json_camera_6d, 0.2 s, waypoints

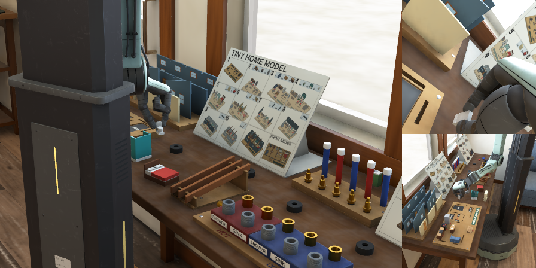R -132 -35 1986, 14 98 14, 89 -19 41, 4, tips 19 40 148, 21 72 149, 8 54 76, -13 52 67. Base. Camera 721, 2 -93 -36
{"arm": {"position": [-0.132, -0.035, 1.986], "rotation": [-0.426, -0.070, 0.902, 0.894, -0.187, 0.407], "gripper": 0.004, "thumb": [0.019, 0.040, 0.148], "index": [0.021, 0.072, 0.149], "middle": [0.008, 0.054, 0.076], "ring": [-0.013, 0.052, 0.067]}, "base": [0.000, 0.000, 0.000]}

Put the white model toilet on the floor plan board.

{"arm": {"position": [-0.139, -0.039, 1.989], "rotation": [-0.549, -0.046, 0.834, 0.818, -0.234, 0.526], "gripper": 0.000, "thumb": [0.020, 0.049, 0.146], "index": [0.022, 0.063, 0.147], "middle": [0.008, 0.054, 0.076], "ring": [-0.013, 0.052, 0.067]}, "base": [0.000, 0.000, 0.000]}
